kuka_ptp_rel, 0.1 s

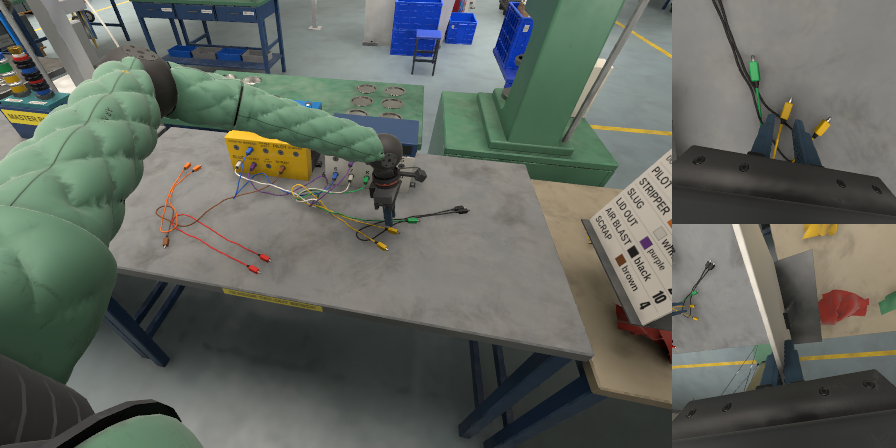R joints 107 66 -98 95 -72 92 22, 775 -479 379, -3 20 -98, 13 -97 -20, 4. L joints 93 35 -115 97 94 -57 -30, 797 96 54, 1 -19 -98, -100 -1 -1, 25. Torso joints 770. Base. Head 19 45. Camera 144 23 671, 66 24 -71, 33 -94 -1

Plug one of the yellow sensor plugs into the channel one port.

R: PTP_REL {A1 -0.09, A2 0.06, A3 -0.04, A4 0.09, A5 -0.06, A6 -0.14, A7 0.00}
R: GRIP(0.0)
L: PTP_REL {A1 -0.50, A2 -0.09, A3 0.04, A4 -0.20, A5 0.00, A6 0.28, A7 -1.09}
SET_torso({t1 1.9})
